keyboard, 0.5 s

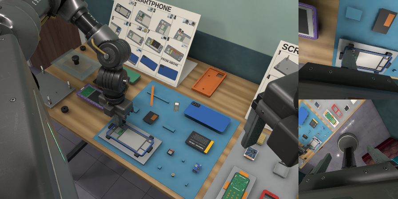R 160 305 159, 0 100 0, 43 0 -90, 110. L -116 752 603, 0 100 0, 82 0 -58, 0. Base. Camera 787, -1 73 69, 100 1 0

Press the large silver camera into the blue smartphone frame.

L> f5
